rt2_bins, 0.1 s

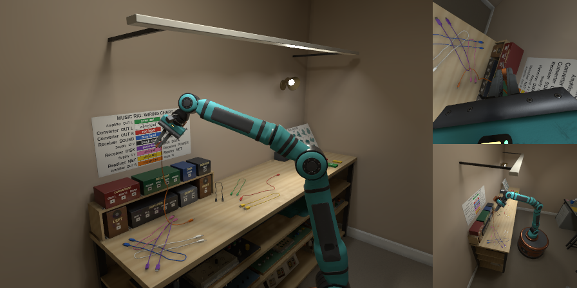R 768 315 457, 52 38 -77, 67 39 64, 10. Camera -100 1122 733, 55 -80 -24, -82 -57 -1

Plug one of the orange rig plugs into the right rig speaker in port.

0 127 129 149 153 131 113 255
